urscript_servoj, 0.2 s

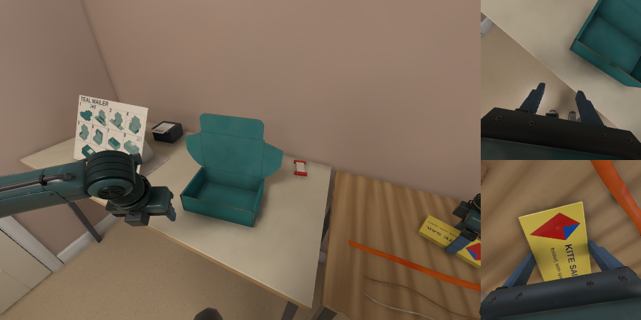R joints 66 83 -90 57 -79 68 -58, 340 -684 18, 0 0 -100, -49 87 0, 99. L joints 87 46 -90 122 67 -82 72, 443 145 140, 35 -4 -94, -10 -99 0, 60. Torso joints 321. Base. Camera 116 -13 526, 81 -12 -58, -14 -99 0
servoj([1.1442, 1.4483, -1.5666, 0.9940, -1.3751, 1.1941, -1.0047]) # right
rq_move(26) # right
servoj([1.5110, 0.8084, -1.5772, 2.1302, 1.1739, -1.4282, 1.2485]) # left
rq_move(116) # left
set_torso([0.321])
set_base([0.000, 0.000, 0.0000])

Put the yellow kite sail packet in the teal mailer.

servoj([1.1444, 1.4482, -1.5663, 0.9948, -1.3761, 1.1944, -1.0036]) # right
rq_move(42) # right
set_base([0.000, 0.000, -0.0001])
